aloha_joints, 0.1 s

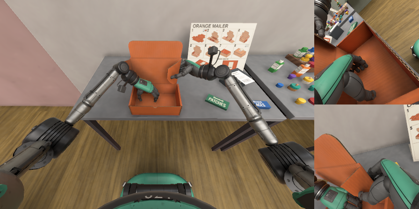R joints 38 32 -23 94 78 -47 35, 603 -77 935, -1 90 -44, 100 2 2, 22, tips 14 15 124, 21 52 126, 4 53 125, -13 52 122, -27 54 109. L joints 53 21 -40 78 73 -82 -59, 539 53 797, 1 0 -100, 1 100 0, 67, tips 13 -6 124, 21 -88 125, 4 -88 125, -13 -88 122, -27 -91 109. Torso joints 214. Base. Head 0 43. Camera 149 -1 1255, 61 0 -79, 0 -100 0
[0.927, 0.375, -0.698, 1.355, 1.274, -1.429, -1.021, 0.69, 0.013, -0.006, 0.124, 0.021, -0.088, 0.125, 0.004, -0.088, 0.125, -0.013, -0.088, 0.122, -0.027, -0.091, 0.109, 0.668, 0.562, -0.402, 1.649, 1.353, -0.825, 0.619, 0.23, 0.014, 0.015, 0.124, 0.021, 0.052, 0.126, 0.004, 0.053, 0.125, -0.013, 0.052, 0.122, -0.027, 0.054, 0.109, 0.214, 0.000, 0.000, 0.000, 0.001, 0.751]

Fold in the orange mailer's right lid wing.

[0.919, 0.373, -0.701, 1.337, 1.270, -1.422, -1.031, 0.70, 0.018, -0.006, 0.125, 0.021, -0.088, 0.125, 0.003, -0.088, 0.126, -0.013, -0.088, 0.122, -0.028, -0.091, 0.109, 0.668, 0.557, -0.413, 1.660, 1.305, -0.810, 0.675, 0.05, 0.016, 0.032, 0.123, 0.021, 0.049, 0.124, 0.004, 0.051, 0.124, -0.012, 0.050, 0.121, -0.027, 0.051, 0.109, 0.213, 0.000, 0.000, 0.000, 0.001, 0.750]
